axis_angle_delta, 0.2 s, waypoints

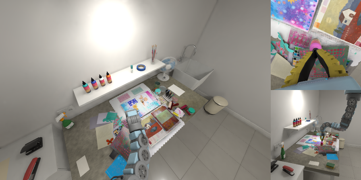R 443 368 131, 0 0 -100, 56 -83 0, 3. Base. Camera 267 64 1027, 40 54 -74, 81 -59 0

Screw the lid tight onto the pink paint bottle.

position: 0.0 0.0 -0.6; gripper: 0.0
base: 0.0 0.0 0.0
